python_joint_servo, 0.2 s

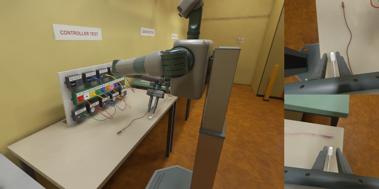R joints 83 77 -125 141 -134 96 -16, 307 -503 63, -1 -50 -86, -100 1 1, 30. L joints 81 -16 -114 106 -88 97 35, 305 -54 59, 1 50 -86, 100 -1 0, 29. Torso joints 778. Base. Camera -108 846 564, 45 -82 -35, -88 -48 1
right.servo_j([1.453, 1.335, -2.189, 2.465, -2.342, 1.673, -0.271])
right.gripper.move(0.030)
left.servo_j([1.408, -0.280, -1.993, 1.858, -1.540, 1.696, 0.604])
left.gripper.move(0.029)
torso.move(0.778)
base.move(0.000, 0.000, 0.000)

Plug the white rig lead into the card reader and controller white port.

right.servo_j([1.422, 1.355, -2.173, 2.465, -2.364, 1.670, -0.282])
left.servo_j([1.401, -0.285, -1.993, 1.851, -1.542, 1.691, 0.610])
